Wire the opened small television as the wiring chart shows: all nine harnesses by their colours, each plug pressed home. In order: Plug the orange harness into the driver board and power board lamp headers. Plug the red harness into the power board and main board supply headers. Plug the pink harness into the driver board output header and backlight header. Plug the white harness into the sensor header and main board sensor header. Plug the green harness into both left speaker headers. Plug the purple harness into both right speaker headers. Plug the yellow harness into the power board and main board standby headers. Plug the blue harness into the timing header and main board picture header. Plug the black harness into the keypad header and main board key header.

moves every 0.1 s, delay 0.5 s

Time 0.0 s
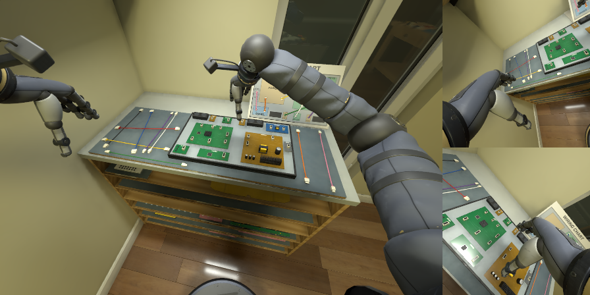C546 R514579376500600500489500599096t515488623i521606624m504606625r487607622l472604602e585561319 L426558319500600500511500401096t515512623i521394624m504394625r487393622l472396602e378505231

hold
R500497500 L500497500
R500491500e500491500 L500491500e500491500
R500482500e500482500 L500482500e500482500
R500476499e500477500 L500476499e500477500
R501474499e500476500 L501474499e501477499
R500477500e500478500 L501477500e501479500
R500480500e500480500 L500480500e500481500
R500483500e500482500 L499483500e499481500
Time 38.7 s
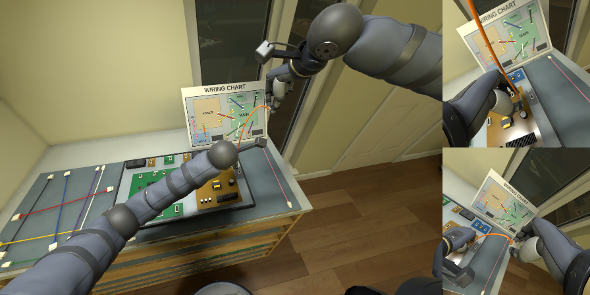C546 R537565353501600500481500598004t515534624i515561625m506545563r490543556l478541551e614534297 L513622349527596508522502402006t515468624i516439626m506456574r490460566l479461560e438609290

R500501500 Lm500500497r500500497l501499497
R500505503500500501500t500506499i501493498m500500501 Lm500500497r500500497
R500510507499500503500t500505499r500499501l500500501 L499500501i502510497m500500497r500500497l500500498
R499520514499500507500i501494498m500499502 L497502504m500500497r500500497l500500498e495497502
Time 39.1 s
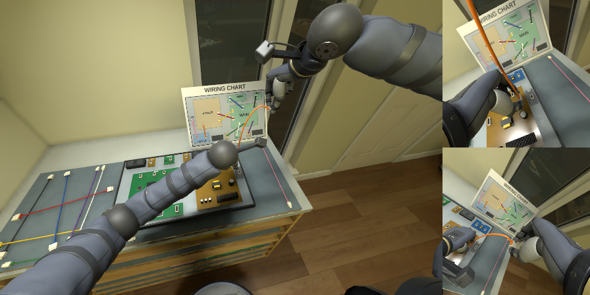C546 R537565353501600500481500598004t515534624i515561625m506545563r490543556l478541551e614534297 L513622349527596508522502402004t515467624i516440625m506456572r490460564l479461558e438609290

R499530520498500510500r500499502 L495504509
R499539525497500513500t501506498m500500502l501500501 L492506516i501510497m500500497r500499498l500499498
R499544529497500515500t501507498i501493498m500500501 L489508521
R499546530498500515500t501508498i501492498m500501500r500501499 L486509525499500500500m500500497r500499498l500499498
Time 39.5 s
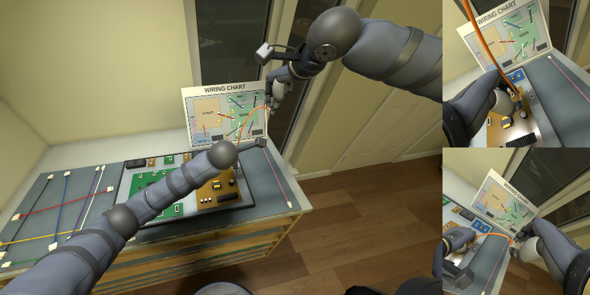C546 R536568356497600500481500598005t515533625i515561625m506545563r490543557l478541551e614536298 L513622349527596508522502402004t515467624i516440625m506456568r490460560l479460554e438609291

R499546530498500515500t501509497i501491497m500501499l500500499e500523502 L484510526
R499545529498500515500t501510497i501490497m500501498r500501498 L484510526499499501500
R498545529498500515500t501511497i502489496 L485509526499499501500m500499499r499498499l500499500
R498546530498500516500 L487507524498499502500
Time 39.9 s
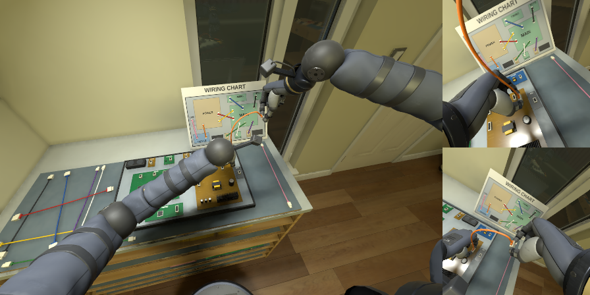C546 R535585367478597495481501598004t515533624i516561625m506544565r490542558l479541553e616546298 L509625356527596508521502402004t515467624i516440625m507456565r490459558l479459552e435608291

R499547530498500516500 L488506523496498503500
R498547530497500515500 L489505522495497504500
R498545530497500515500 L489506519494497504500
R498541528498500514500 L490507517495497503500
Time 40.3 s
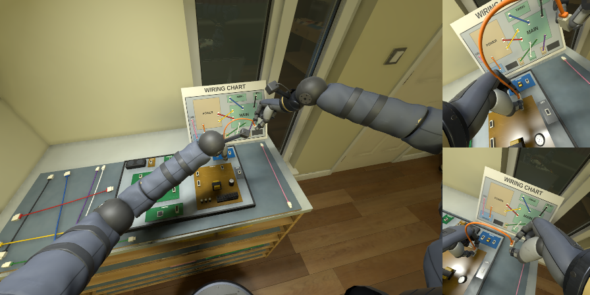C546 R534605379457590491480501598004t515533624i516560625m506545563r490543556l478541551e615556300 L503629368525597505522500403004t515467624i516440625m507455563r490458556l478458551e434605293

R498536523499501512500 L492509515497498502500
R498525516499501508500 L495508511
R498515509500500505500 L497505506
R499506503 L499502502
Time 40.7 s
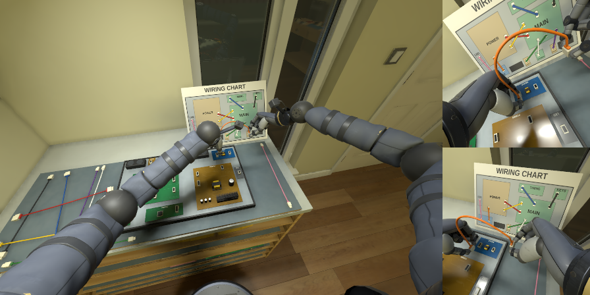C546 R533622390440579487480501598005t515533624i516560625m506545563r490543556l478541551e606572305 L498632376520598499526494404004t515467624i516440625m507455562r490457556l478458551e437600297

Rt502508498i501494498
R500499500500501500500t501505499i500497499m500499501
Ri500496499m500499502r500499501l500500501 L500500500
Rm500499503r500499502l501499502
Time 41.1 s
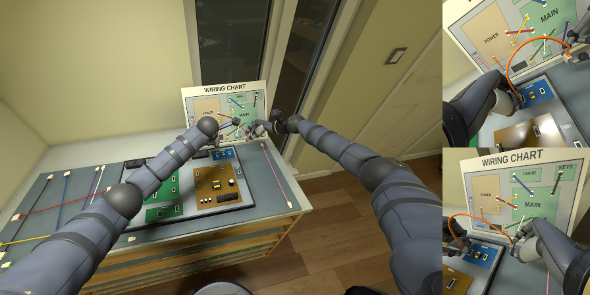C546 R532634398430570486480500598005t515533624i516560625m506545563r490543556l478541551e596585307 L496635381519598497528491404004t515467624i516440625m507455562r490457556l478458551e440598298

hold
hold
L499503499502498501500
L499510497504496502500t501489497i502511496e497505497
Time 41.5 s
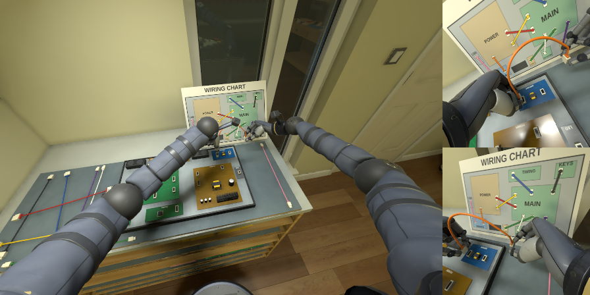C546 R532634398430570486481500598005t515533625i515561625m506545564r490543557l478541552e595585307 L496635381519598497528492404004t515467624i516440625m507455562r490457556l478458551e440598299

L499511497504496502500
L499506500
L501502502
L502502503500499500500
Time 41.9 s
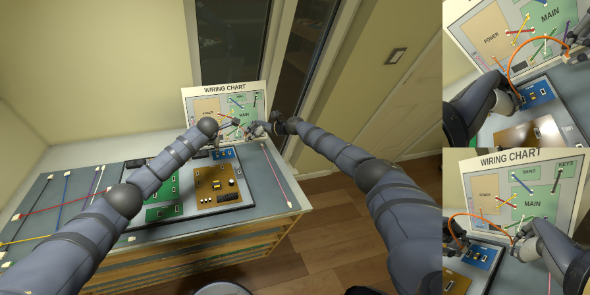C546 R532634398430570486481500598004t515533625i515562625m507544566r490542558l479540553e595585307 L495636381518598499530494405004t515467624i516440625m507455562r490457556l478458551e440599298

L502502503502498499500
L502502503506497497500
L499503501509500495500
L496503499510506493500
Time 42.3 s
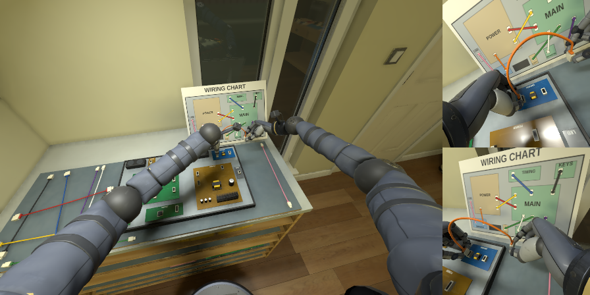C546 R532633398430570486481500598004t515533625i515562625m507544566r490542558l479540553e596585308 L495638381516599503532497405005t515468624i516441625m507455562r490457556l478458551e440600298

L494504497510505492500
L494504496509497492500
L495503496507496494500
L496503496503502498500
